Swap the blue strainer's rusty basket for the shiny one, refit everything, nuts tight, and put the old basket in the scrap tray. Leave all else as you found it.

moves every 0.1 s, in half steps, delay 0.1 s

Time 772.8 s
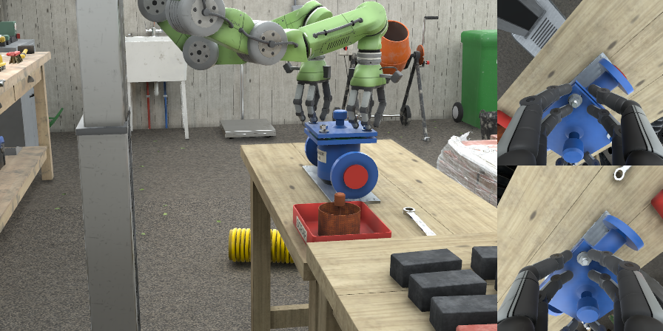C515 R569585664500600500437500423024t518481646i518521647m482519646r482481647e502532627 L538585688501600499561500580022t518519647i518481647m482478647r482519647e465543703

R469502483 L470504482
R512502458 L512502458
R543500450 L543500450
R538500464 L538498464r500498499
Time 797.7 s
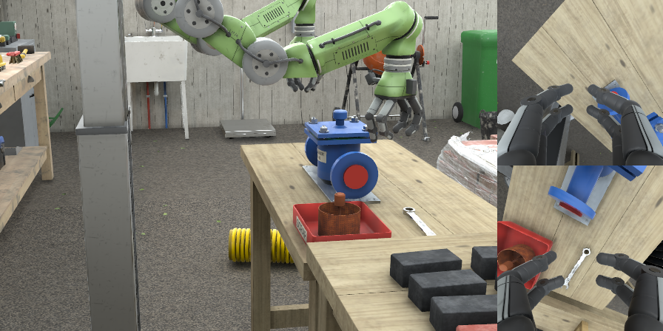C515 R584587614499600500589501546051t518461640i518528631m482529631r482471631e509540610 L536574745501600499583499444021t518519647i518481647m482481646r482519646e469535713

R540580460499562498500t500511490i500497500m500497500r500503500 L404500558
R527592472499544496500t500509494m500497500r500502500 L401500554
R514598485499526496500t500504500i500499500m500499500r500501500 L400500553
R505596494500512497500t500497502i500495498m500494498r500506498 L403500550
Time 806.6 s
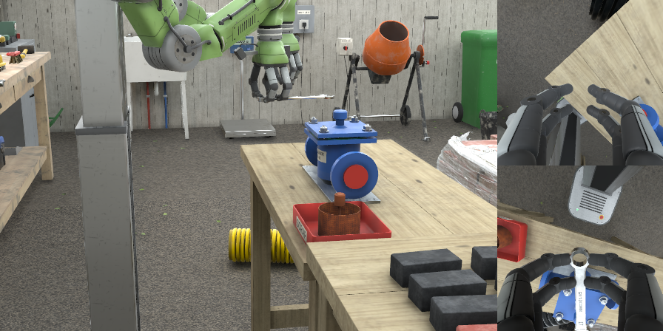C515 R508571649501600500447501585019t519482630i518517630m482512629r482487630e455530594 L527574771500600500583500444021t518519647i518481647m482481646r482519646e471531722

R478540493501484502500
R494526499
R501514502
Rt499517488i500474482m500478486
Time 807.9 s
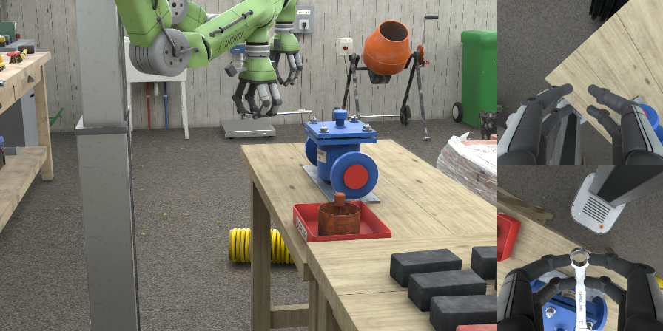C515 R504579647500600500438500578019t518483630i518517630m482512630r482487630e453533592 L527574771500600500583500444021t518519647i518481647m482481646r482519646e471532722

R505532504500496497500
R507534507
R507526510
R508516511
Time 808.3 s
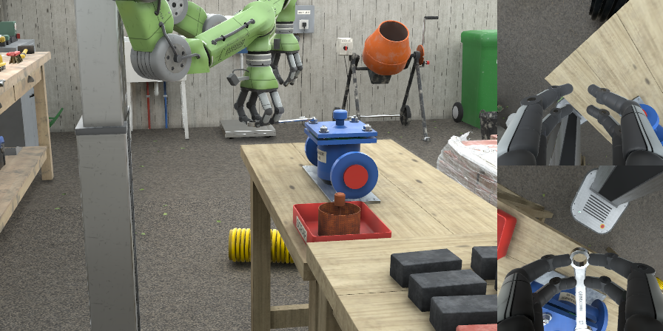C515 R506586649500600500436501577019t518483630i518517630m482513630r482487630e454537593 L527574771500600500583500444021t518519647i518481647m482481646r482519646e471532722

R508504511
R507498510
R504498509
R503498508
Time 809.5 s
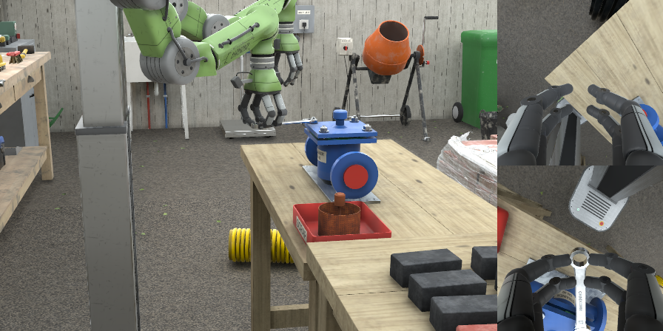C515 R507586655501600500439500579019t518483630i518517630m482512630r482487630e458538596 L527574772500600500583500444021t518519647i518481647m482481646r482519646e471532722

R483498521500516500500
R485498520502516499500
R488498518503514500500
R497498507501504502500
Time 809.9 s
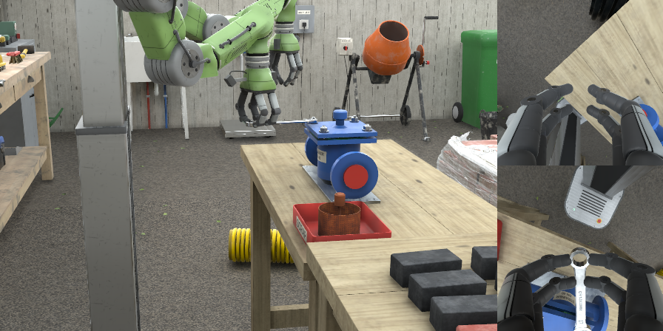C515 R504586659500600500449500586019t518483630i518517630m482512630r482487630e460539598 L527574772500600500583500444021t518519647i518481647m482481646r482519646e471532722

R507498495500494500500
R508498494502492499500
hold
hold
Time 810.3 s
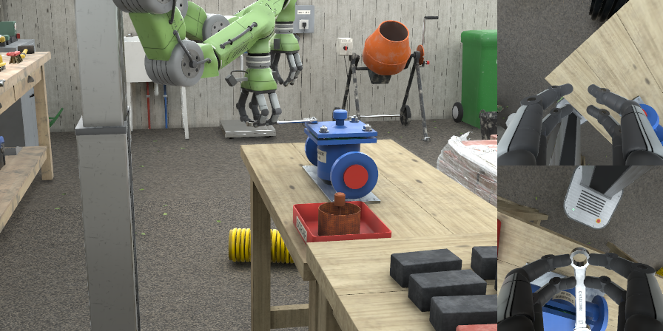C515 R505586659500600501446500584019t518483630i518517630m482512630r482487630e460539598 L527574771500600500583500444021t518519647i518481647m482481646r482519646e471532722

R499498498
Re505510504
R502498499499498498500
R506498501499496498500
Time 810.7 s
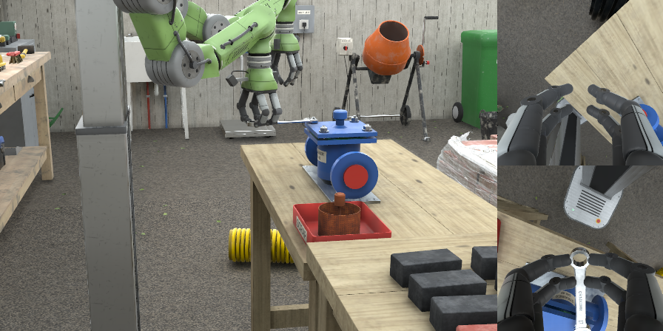C515 R506586659500600500446500584019t518483630i518517630m482512630r482487630e460540598 L527574772500600500583500444021t518519647i518481647m482481646r482519646e471532722

R506498505
R502500510502502499500
R494500516502510499500
R488500521500514500500i501474481m501477485r501523485
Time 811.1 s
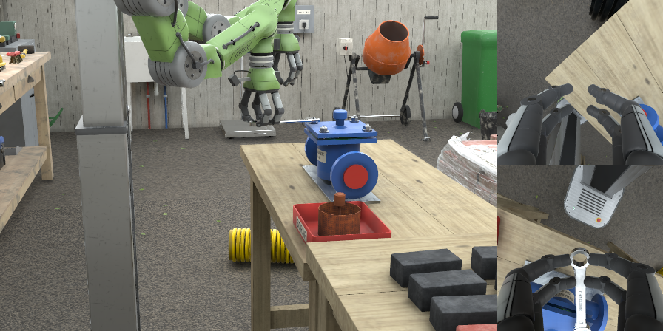C515 R506587661501600500448500585019t518483630i518517630m482512630r482487630e462540600 L527574771500600500583500444021t518519647i518481647m482481646r482519646e471532722

R482500530500522500500
R479500539502530499500
R479498546502532499500
R481498550500534500500
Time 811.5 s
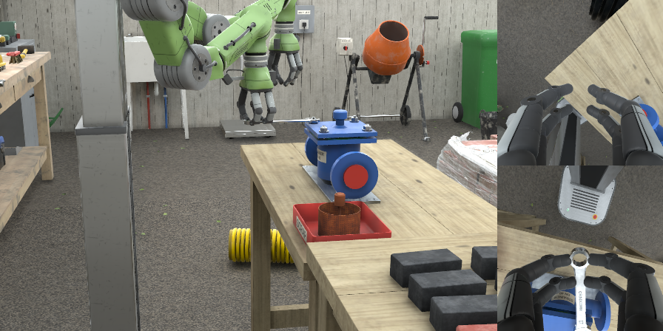C515 R503587668501600500466500594019t518483630i518517630m482512630r482486630e465542604 L527574771500600500583500444021t518519647i518481647m482481646r482519646e471532722

R484498550501534502500
R487498551501532502500
R491498553500532500500
R493498553500534500500
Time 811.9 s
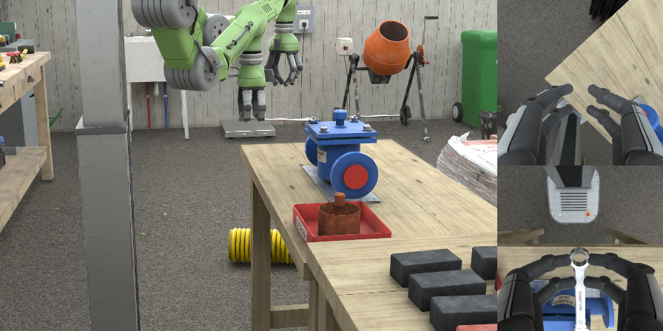C515 R500587679501600499490501599019t518482630i518517630m482512630r482486630e469544612 L527574771500600500583500444021t518519647i518481647m482481646r482519646e471532722

R496498554503534500500
R499498554503534500500
R503498554502532499500
R506496554500532500500
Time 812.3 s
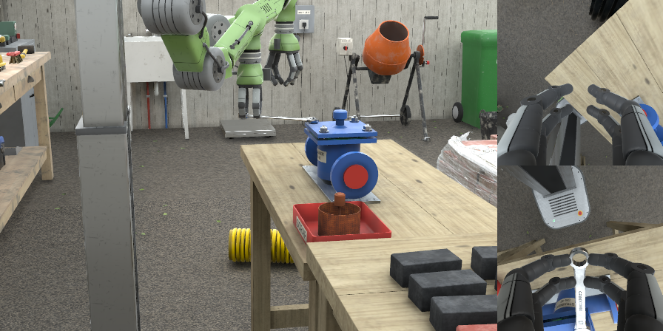C515 R501587689501600500515500599019t518482630i518517630m482512630r482486630e472545621 L527574771500600500583500444021t518519647i518481647m482481646r482519646e471532722

R511496554501534502500
R513496554503534500500
R518498553502532499500
R518496551502530499500
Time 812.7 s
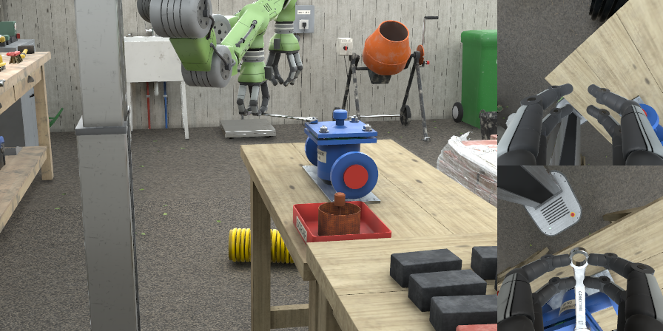C515 R503587699501600499539500592019t518482630i518517630m482512630r482486630e476544631 L527574771500600500583500444021t518519647i518481647m482481646r482519646e471532722

R514496534503520500500
Rt500518487i501475481m501479485r501524485
hold
hold
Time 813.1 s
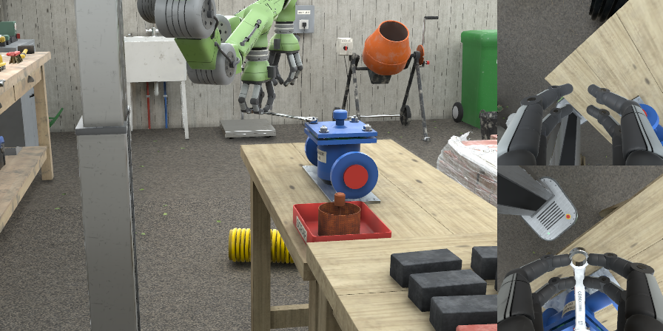C515 R505587703500600500547500588019t519482630i518516630m482511630r482486630e477544634 L527574771500600500583500444021t518519647i518481647m482481646r482519646e471532722

R498496501502496499500
R496498498
R494498495500496500500
R493498493500494500500
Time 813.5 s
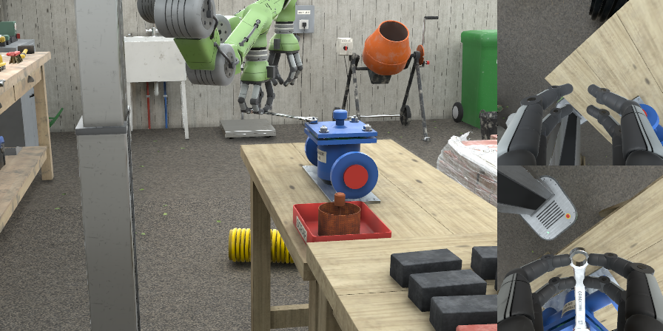C515 R505587702501600500546500589019t518482630i518517630m482512630r482486630e477544633 L527574772500600500583500444021t518519647i518481647m482481646r482519646e471532722

R488498494
R483498497
R477496502
R473496504
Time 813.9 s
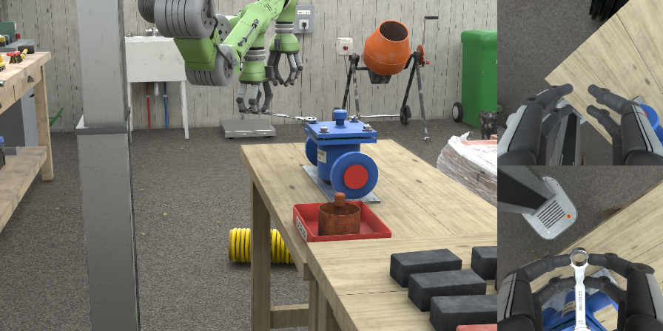C515 R502587702501600500544500590019t518482630i518517630m482512630r482486630e476545632 L527574772500600500583500444021t518519647i518481647m482481646r482519646e471532722

R473496504
R478496500
R487496499500500500500
hold
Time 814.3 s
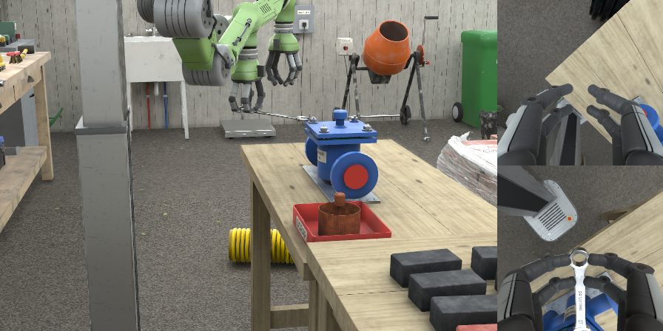C515 R498586703501600500544500590019t518482630i518517630m482512630r482486630e475545632 L526574772500600500583500444021t518519647i518481647m482481646r482519646e471532722

hold
hold
R498478497
R499458491500496500500
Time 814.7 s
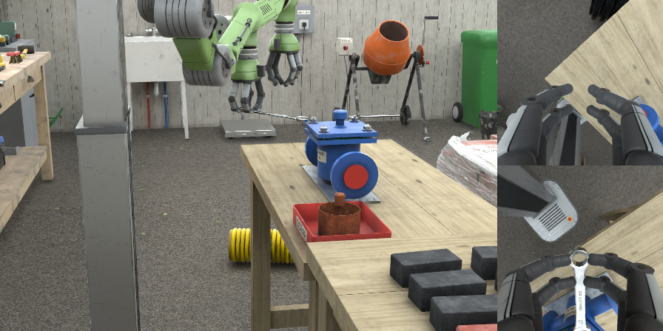C515 R498585703500600500544500590019t518482630i518517630m482512630r482486630e475544632 L527574772500600500583500444021t518519647i518481647m482481646r482519646e471532722

R504460461500476500500
R511474424499454498500
R515488402499440498500
R516494394497436500500
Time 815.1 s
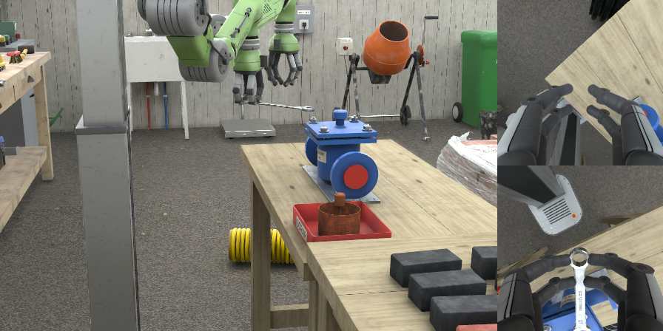C515 R500579690500600501517499599019t518482630i518517630m482512630r482486630e473541621 L527574772500600500583500444021t518519647i518481647m482481646r482519646e471531721

R517500391497432500500
R517500391497432500500
R517500391499432498500
R516502394499432498500
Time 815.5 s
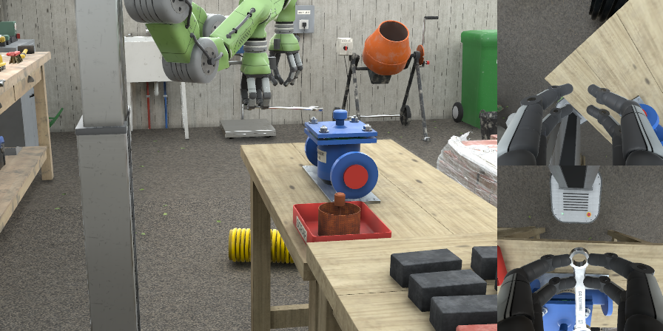C515 R504578667500600501468499595019t518482630i518517630m482512630r482486630e465538604 L527574771500600500583500444021t518519647i518481647m482481646r482519646e471532722

R516506396496436498500
R514512405496442498500e446472455
R509524440499462498500
R503536476
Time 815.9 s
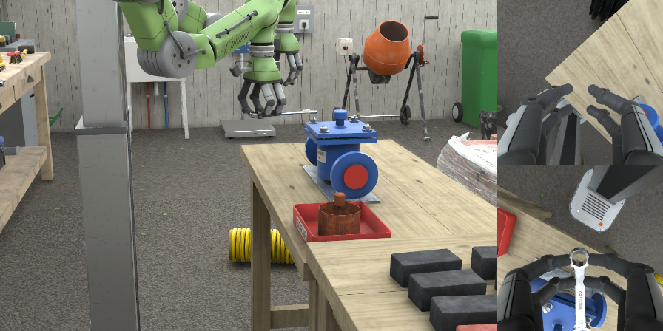C515 R507581649500600500434500575019t518482630i518517630m482512630r482486630e455534595 L527574771500600500583500444021t518519647i518481647m482481646r482519646e471531722

R500530497
R501514502499500498500
hold
R500500500
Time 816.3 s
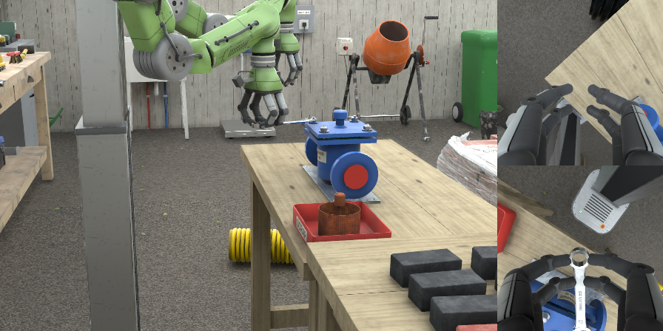C515 R508585649500600500433500574019t518482630i518517630m482512630r482486630e455536595 L527574772500600500583500444021t518519647i518481647m482481646r482519646e471531722

hold
Rt500517488i501474481m501478485r501523486
R497498500
R501498504
R505500511502502499500i501474481m501478484r501523485
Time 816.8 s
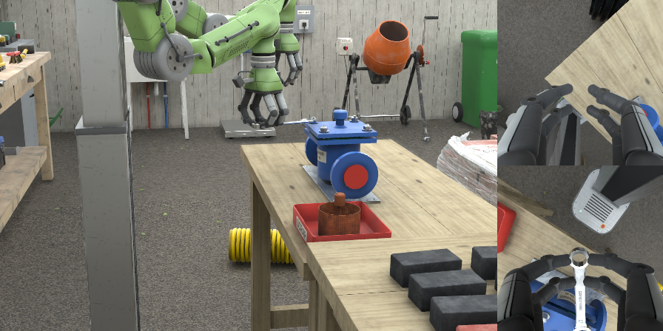C515 R508585649500600500433500574019t518482630i518517630m482512630r482486630e455536595 L527574771500600500583500444021t518519647i518481647m482481646r482519646e471531722

R505500511
R503498508
R501498504
R502498503
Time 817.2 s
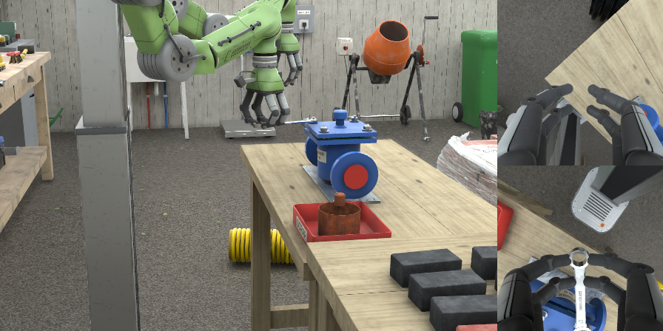C515 R509586651500600500434500575019t518482630i518517630m482512630r482486630e457537596 L527574771500600500583500444021t518519647i518481647m482481646r482519646e471531721

R501498504
R499498506
R494498512500504500500
R488498514500508500500
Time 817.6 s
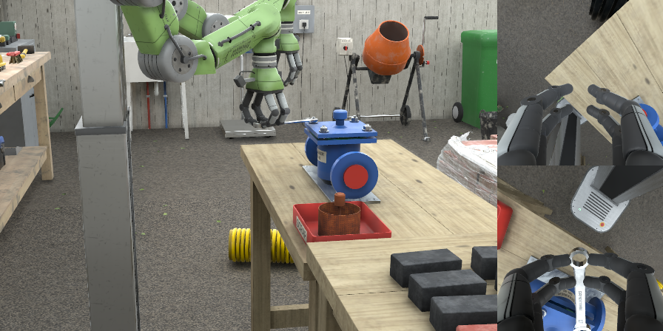C515 R508586653500600500435500576019t518482630i518517630m482512630r482486630e457537597 L527574771500600500583500444021t518519647i518481647m482481646r482519646e471531721

R483498517502514499500
R482498520502516499500
R483498521502516499500
R488498518501514502500
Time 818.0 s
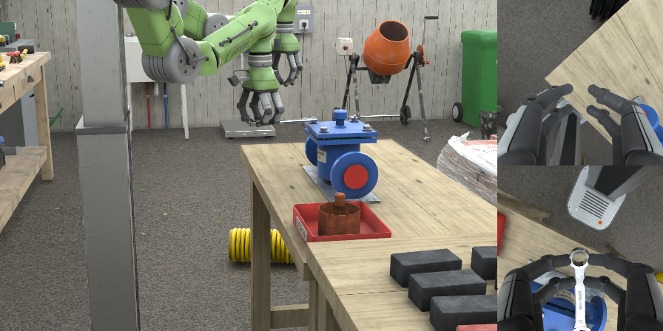C515 R505586657501600500444500583019t518482630i518517630m482512630r482486630e459538597 L527574771500600500583500444021t518519647i518481647m482481646r482519646e471531721

R497498507501504502500
R507498495502494499500
R508498494502492499500
hold
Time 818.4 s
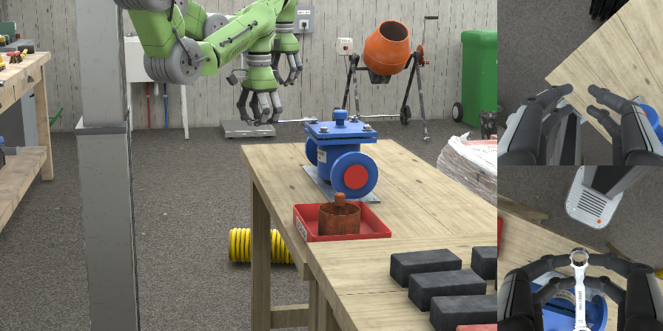C515 R506586658500600500444500583019t518482630i518517630m482512630r482486630e460538598 L527574772500600500583500444021t518519647i518481647m482481646r482519646e471531722

hold
hold
R493498493
R489498488
R487498485
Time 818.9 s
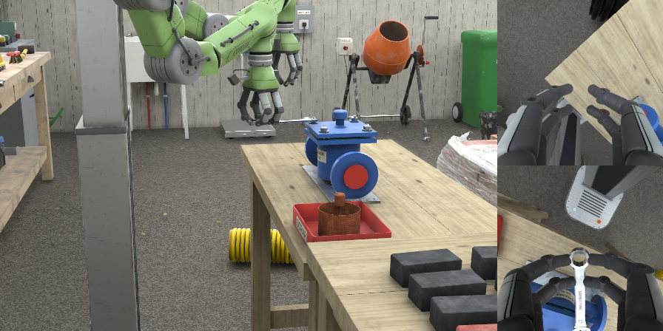C515 R506585657500600501443500582019t518482630i518517630m482512630r482486630e459538597 L527574772500600500583500444021t518519647i518481647m482481646r482519646e471531722

R489498481499498498500
R505500469499486498500
R522502458500476500500
R520500469500480500500i501474481m501478484r501523485
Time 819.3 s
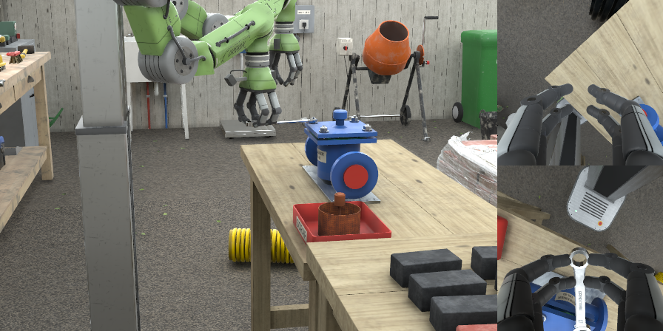C515 R506586652500600500438500578019t518482630i518517630m482512630r482486630e455537595 L527574771500600500583500444021t518519647i518481647m482481646r482519646e471531722

R508500487i501474481m501478484r501523485
Ri501474481m501478484r501523485
Ri501474481m501478484r501523485
Ri501474481m501478484r501523485
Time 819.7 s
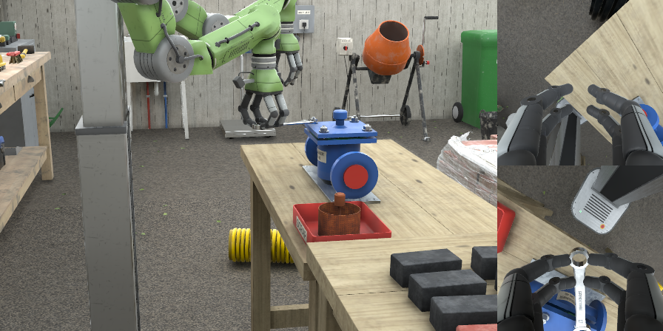C515 R508586649500600500433500574019t518482630i518517630m482512630r482486630e455536595 L527574771500600500583500444021t518519647i518481647m482481646r482519646e471531722

Ri501474481m501478484r501523485
R497496500i501474481m501478484r501523485
R497478500i501474481m501478484r501523485
R502460503i501474481m501478484r501523485
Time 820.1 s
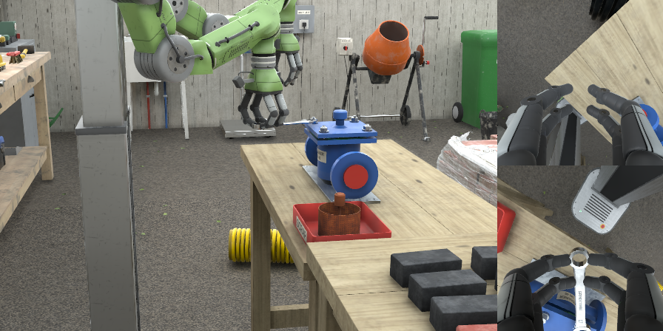C515 R508584649500600500433500575019t518482630i518517630m482512630r482486630e455536595 L527574771500600500583500444021t518519647i518481647m482481646r482519646e471531722

R523456523502500499500i501474481m501478484r501523485
R546462546i501474481m501478483r501523485
R566474564i501474481m501478483r501523485
R575486572i501474481m501478483r501523485
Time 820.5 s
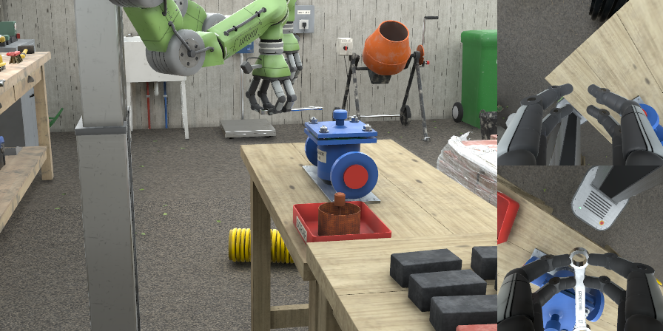C515 R516577658500600500433500575019t518482630i518517630m482512630r482486630e464534605 L526574771500600500583500444021t518519647i518481647m482481646r482519646e471531721

R577492575i501474481m501478483r501523485
R576490574i501474481m501478483r501523485
R576490574i501474481m501478483r501523485
R575492572i501474481m501478483r501523485
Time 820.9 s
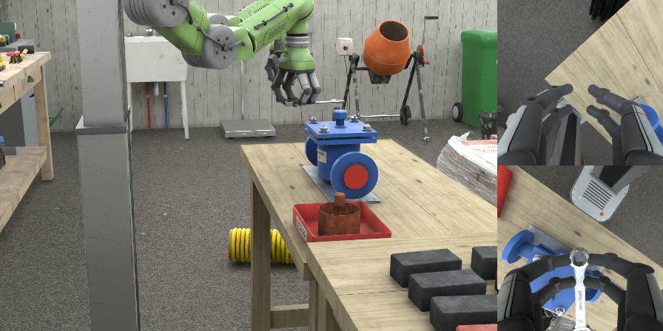C515 R533576674499600499433500575019t518482630i518517630m482512630r482486630e481532621 L527574772500600500583500444021t518519647i518481647m482481646r482519646e471531721

R575492572i501474481m501478483r501523485
R570492568i501474481m501478483r501523485
R557492553i501474481m501478483r501523485
R538494534i501474481m501478483r501523485
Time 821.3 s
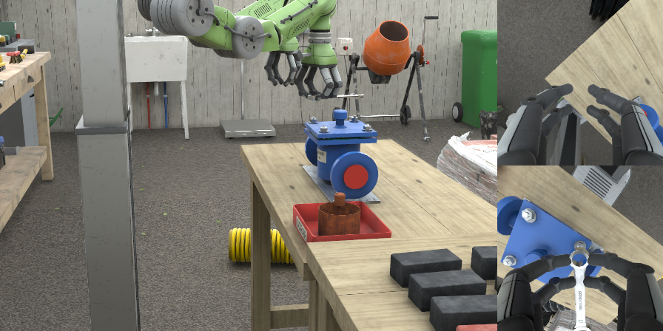C515 R548574688499600499433500575019t518482630i518517630m482512630r482486630e495528635 L527574772500600500583500444021t518519647i518481647m482481646r482519646e471531721

R519496516i501474481m501478483r501523485
Ri501474481m501478483r501523485
Ri501474481m501478483r501523485
Ri501474481m501478483r501523485
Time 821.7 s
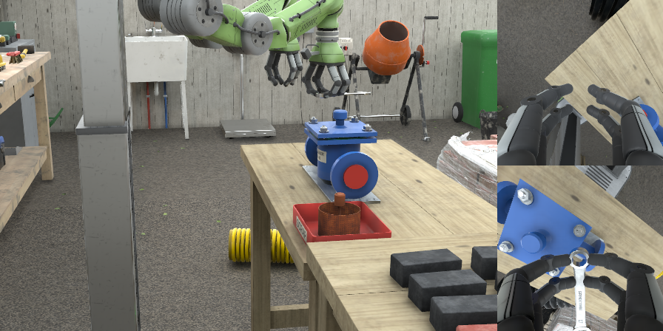C515 R550574691500600500433500575019t518482630i518517630m482512630r482486630e497527637 L527574772500600500583500444021t518519647i518481647m482481646r482519646e471531721

R496496498i501474481m501478483r501523485
R494486495i501474481m501478483r501523485
R486478488i501474481m501478483r501523485
R466486465i501474481m501478483r501523485
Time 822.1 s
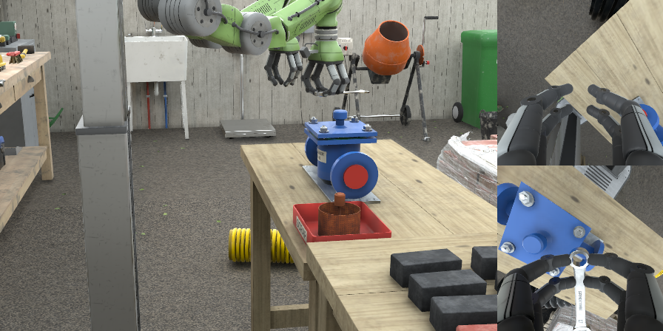C515 R549572690500600500433500575019t518482630i518517630m482512630r482486630e496527636 L527574772500600500583500444021t518519647i518481647m482481646r482519646e471531721

R444500444i501474481m501478483r501523485
R431508429i501474481m501478483r501523485
R427508427i501474481m501478483r501523485
R428510428i501474481m501478483r501523485
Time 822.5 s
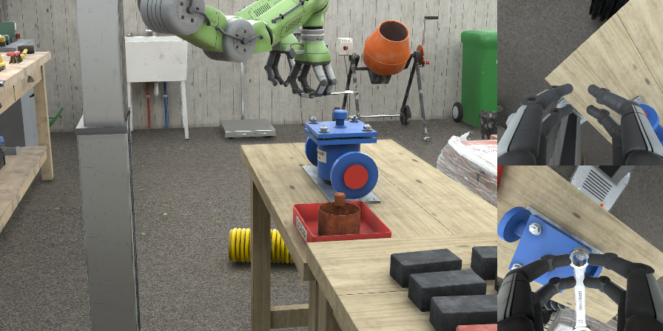C515 R536573677501600501433500575019t518482630i518517630m482512630r482486630e483531624 L527574771500600500583500444021t518519647i518481647m482481646r482519646e471531721

R429512430i501474481m501478483r501523485
R429512430i501474481m501478483r501523485
R428512428i501474481m501478483r501523485
R428512428500498500500t500517489i501474482m501478483r501523485
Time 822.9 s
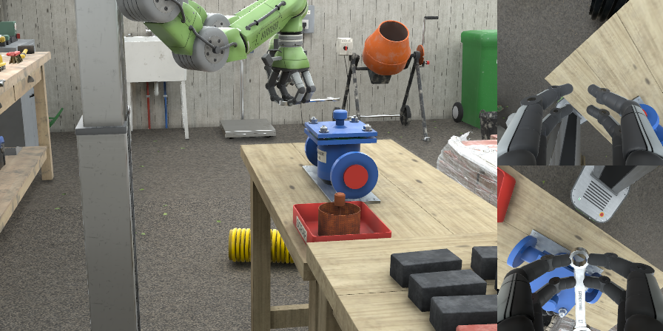C515 R522575662501600501433500574019t518482630i518517630m482512630r482486630e469534609 L527574772500600500583500444021t518519647i518481647m482481646r482519646e471531722

R428514428i501474482m501478483r502523485
R437524437i501474482m501478483r502523485
R449538448i501474481m501478483r502523485e449502448
R469542470i501474481m501478483r502523485e469508470
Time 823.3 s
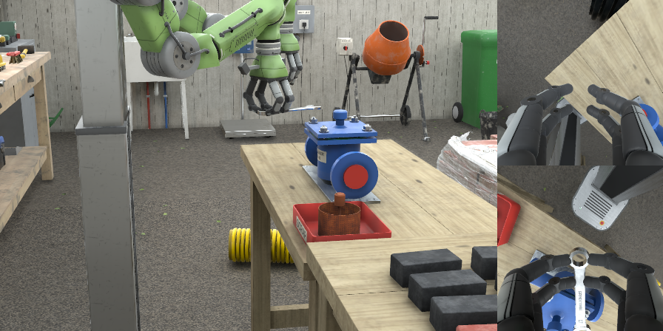C515 R509580649501600501433500574019t518482630i518517630m482512630r482486630e455535596 L527574771500600500583500444021t518519647i518481647m482481646r482519646e471531722

R489538491498500501500i501475482m501478483r502523485e490514490
R500526500i501475482m501478483r502523485
R502512503i501475482m502478483r502523485
Ri501474482m502478483r502523485
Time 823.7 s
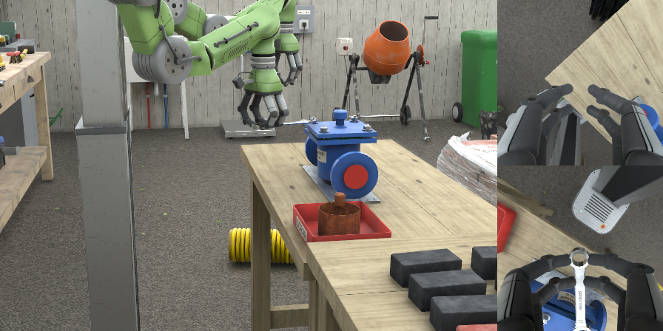C515 R508586648500600500433500574019t518482630i518517630m482512630r482486630e454537594 L527574772500600500583500444021t518519647i518481647m482481646r482519646e471532722

Ri501474482m502478483r502523485
Ri501474482m502478483r502523485
Ri501475482m502478483r502523485
R500498500i501475482m502478483r502523485
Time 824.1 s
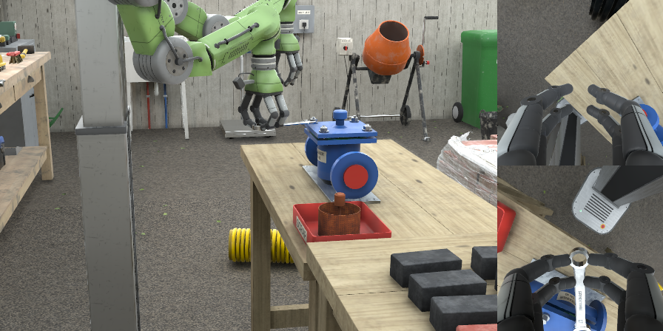C515 R508586649500600500433500574019t518482630i518517630m482512630r482486630e454537595 L527574771500600500583500444021t518519647i518481647m482481646r482519646e471532722

R503498505i501475482m502478483r502523485
R507496510i501474482m502478483r502523485
R507496510i501474482m502478483r502523485
R505498507i501475482m502478483r502523485
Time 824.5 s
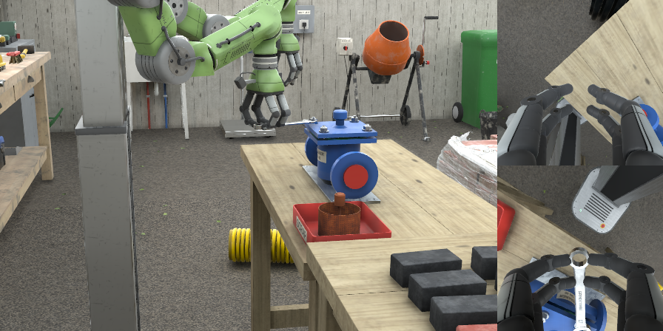C515 R509586650500600500433500574019t518482630i518517630m482512630r482486630e456538596 L527574772500600500583500444021t518519647i518481647m482481646r482519646e471532722

R502498506i502475482m502478483r502523485
Ri502475482m502478483r502523485
R501498504i502475482m502478483r502523485
R497498507i502475482m502478483r502523485
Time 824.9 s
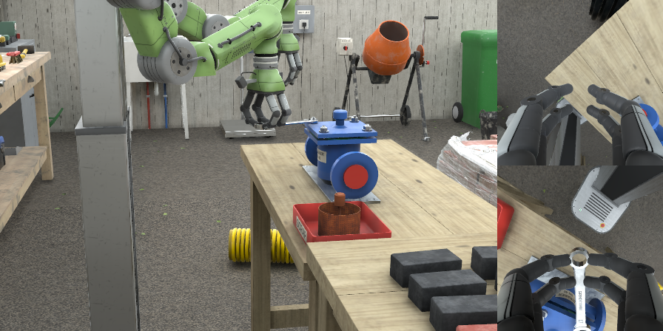C515 R509586651500600500432500574019t518482630i518517630m482512630r482486630e457538597 L526574771500600500583500444021t518519647i518481647m482481646r482519646e471532722

R494498512502504499500i502475482m502478483r502523485
R489498515502508499500i502475482m502478483r502523485
R484498519502514499500i502474482m502478483r502523485
R482498520500516500500i502474482m502478483r502524485
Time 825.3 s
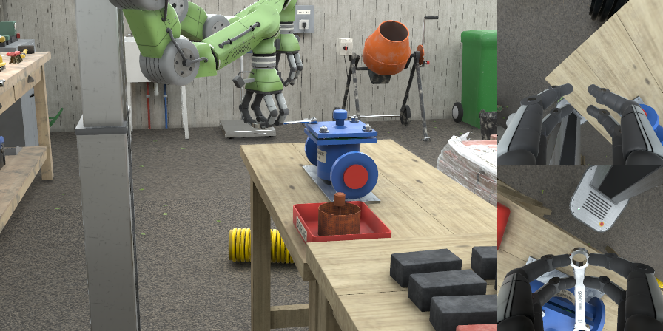C515 R507586654501600500437500578019t518482630i518517630m482512630r482486630e458539597 L527574771500600500583500444021t518519647i518481647m482481646r482519646e471532722

R482498520500516500500i502474482m502478483r502523485
R487498516502514499500i502474482m502478483r502523485
R497498507503504500500i502474482m502478483r502523485
R507498495501494502500i502475482m502478483r502523485
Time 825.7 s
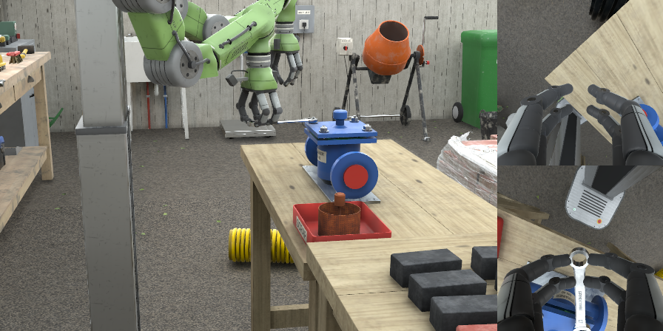C515 R505586658500600501444500583019t518482630i518517630m482512630r482486630e459540597 L527574772500600500583500444021t518519647i518481647m482481646r482519646e471532722

R507498493i502475482m502478483r502523485
Ri502475482m502478483r502523485
R499498498500498497500i502475482m502478483r502523485
Ri502475482m502478483r502523485
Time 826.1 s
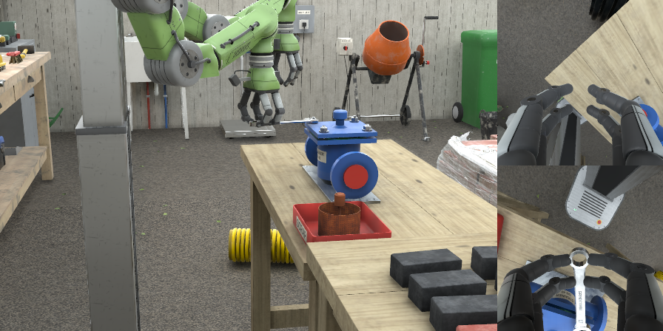C515 R507586657500600500442500581019t518482630i518517630m482512630r482486630e459539598 L527574772500600500583500444021t518519647i518481647m482481646r482519646e471532722

Ri502475482m502478483r502523485
Ri502475482m502478483r502523485
R503498500500498500500i502475482m502478483r502523485
R507498503i502475482m502478483r502523485
R506500505i502475482m502478483r502523485
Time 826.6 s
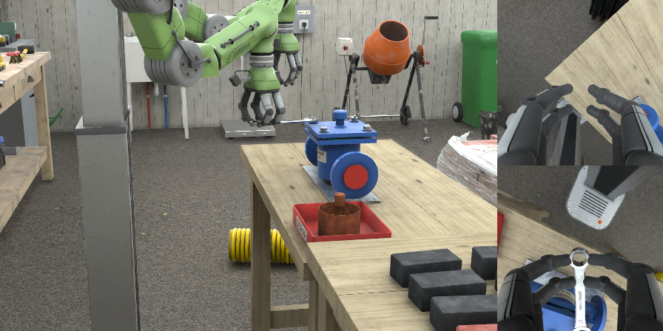C515 R507586657500600500441500581019t518482630i518517630m482512630r482486630e460539599 L527574771500600500583500444021t518519647i518481647m482481646r482519646e471532722

R501500509502502499500i502475482m502478483r502523485
R493500515502508499500i502475482m502478483r502523485
R488500521502516499500i502475482m502478483r502523485
R481500528500524500500i502474482m502478483r502523485
